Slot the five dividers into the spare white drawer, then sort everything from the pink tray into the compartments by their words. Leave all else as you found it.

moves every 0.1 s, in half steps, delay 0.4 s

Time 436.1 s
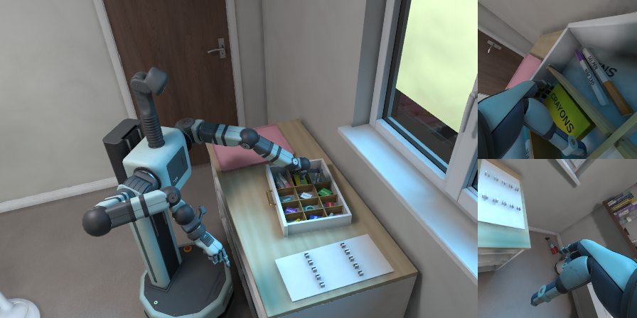C537 R461756450500600500582500442061t513489603i512590604m505537562r492534555e380696444 L553812610500600499510499400081t513520598i518402598m503401600r489401597e492726584

L498408503
L499396502
L499390502
L499390502
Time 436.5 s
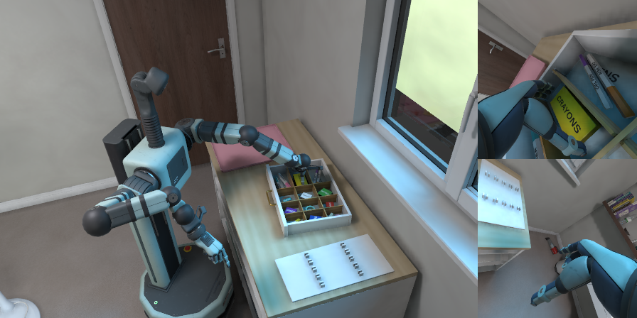C537 R461756450500600500582500442061t513489603i512590604m505537562r492534555e380696444 L553803609500600499510499400081t513520598i518402598m503401600r489401597e491717583

L497392501500502500500
L497396501500506500500t500502499i500497499m500498499r500497498
L493412500500518500500t499506497i500494496m500494496r500494496
L489434498500530500500t500509493i500491493m500491493r500491493
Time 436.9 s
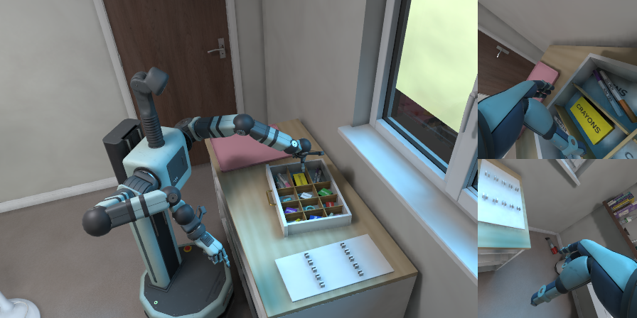C537 R461756450500600500582500442061t513489603i512590604m505537562r492534555e380696444 L553780609500600499510499401081t513520598i518402598m503401600r489401597e486702582

L486462496500534500500t500509491i500491492m500491492r500491493e463456487
L486486496500536500500t501506494
L486496496500536500500t500503497
L487500495500538500500
